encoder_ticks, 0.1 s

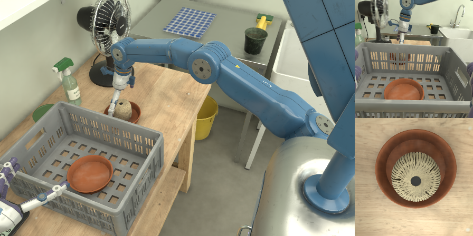R joints 113 14 41 -2 -61 71, 739 -357 100, 18 2 -98, 11 -99 0, 126, tips 0 -91 135, 12 90 136, -12 90 136. L joints 114 13 49 75 -98 -27, 679 117 271, -3 -100 -8, -100 3 2, 126, tips 0 75 145, 12 -74 147, -12 -74 147. Torso joints 735. Camera 231 389 893, 24 -66 -71, -93 -37 3
3339,2203,2516,2026,1355,2861,126,0,-91,135,12,90,136,-12,90,136,3340,2197,2607,2902,932,1738,126,0,75,145,12,-74,147,-12,-74,147,735

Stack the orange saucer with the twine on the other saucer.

3335,2203,2515,2027,1360,2860,126,0,-92,134,12,90,136,-12,90,136,3340,2197,2606,2902,932,1739,126,0,75,145,12,-74,147,-12,-74,147,735
